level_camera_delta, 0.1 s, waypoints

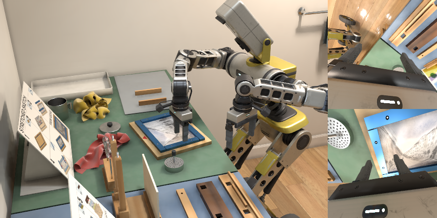R 40 867 1424, 0 100 0, -43 0 90, 62. L 247 784 1246, -1 100 0, -76 0 -65, 110. Base. Camera 933, -2 47 89, 100 3 0

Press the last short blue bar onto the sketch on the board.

R497483513500499500507 L501500500500500500500 B500500500
